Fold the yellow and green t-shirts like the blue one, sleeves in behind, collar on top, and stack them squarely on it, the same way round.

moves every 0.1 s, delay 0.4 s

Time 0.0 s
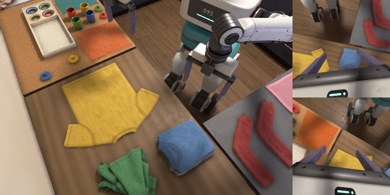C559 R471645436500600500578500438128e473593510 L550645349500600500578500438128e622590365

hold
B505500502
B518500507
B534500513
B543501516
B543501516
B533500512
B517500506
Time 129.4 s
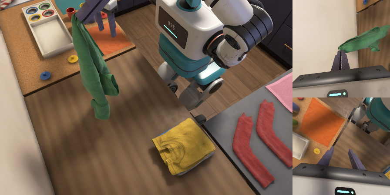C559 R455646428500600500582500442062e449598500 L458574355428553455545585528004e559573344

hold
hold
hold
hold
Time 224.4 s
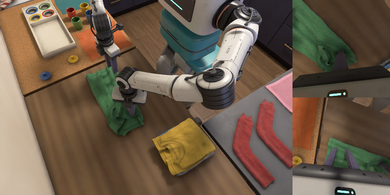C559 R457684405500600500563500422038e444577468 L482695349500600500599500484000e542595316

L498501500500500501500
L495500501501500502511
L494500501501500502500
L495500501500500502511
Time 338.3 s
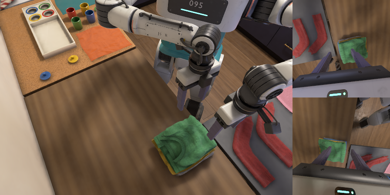C559 R538647338503599489588502547082e471586383 L562647310497600498411497455082e633573340

R476490529504510501500 L518490519501508499503
R479494526503508501500 L516493517500508499500
R481496521503507501500 L513496514500506499500
R486498516502505500500 L510498510501504499500
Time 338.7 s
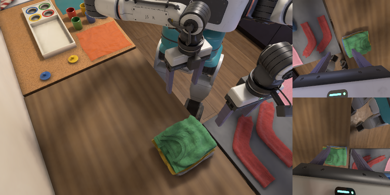C559 R528637349502600495593500536089e462581388 L568637317498600499406498466087e640571343

R491499510501503500500 L507499507501503499500
R496500505501502501500
L501500501
hold
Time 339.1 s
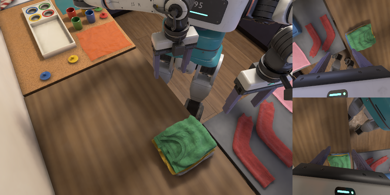C559 R519634360500600499597500523089e453579395 L575634325499600499403499477090e647572347

hold
hold
hold
hold
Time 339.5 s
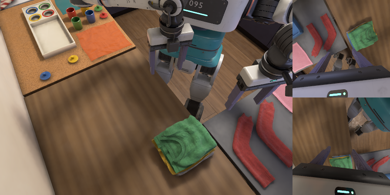C559 R516634363500600500598500520089e451579397 L577634327500600500402500480090e648572348

hold
hold
hold
hold
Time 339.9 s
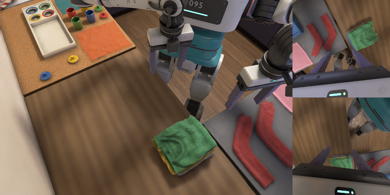C559 R516634363500600500598500520089e451579397 L577634327500600500402500480090e648572348

hold
hold
hold
hold
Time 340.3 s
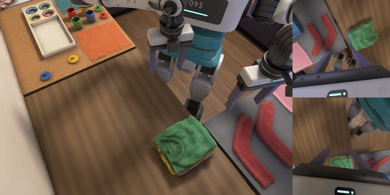C559 R516634363500600500598500520089e451579397 L577634327500600500402500480090e648572348

done
